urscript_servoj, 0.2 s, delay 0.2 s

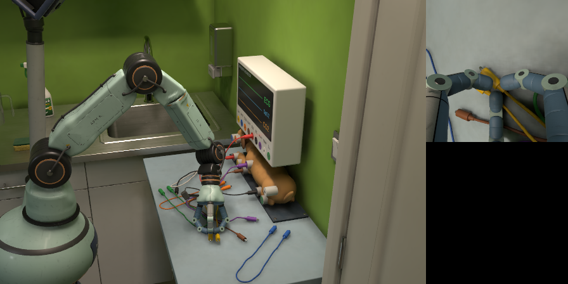R joints -1 36 108 -48 52 -36, 420 -140 8, -16 -59 -80, 21 77 -61, 13, tips 0 -15 133, 13 6 133, -13 6 132. Torso joints 282. Camera 130 -1302 887, 23 88 -43, 97 -25 -1
servoj([-0.0150, 0.6288, 1.8847, -0.8396, 0.9037, -0.6208])
rq_move(232)
set_thumb([0.000, -0.015, 0.133])
set_index([0.013, 0.006, 0.133])
set_middle([-0.013, 0.006, 0.132])
set_torso([0.282])

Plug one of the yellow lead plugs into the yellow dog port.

servoj([-0.0144, 0.6361, 1.8840, -0.8445, 0.9029, -0.6150])
rq_move(242)
set_thumb([0.000, -0.015, 0.132])
set_index([0.008, 0.005, 0.132])
set_middle([-0.007, 0.005, 0.132])
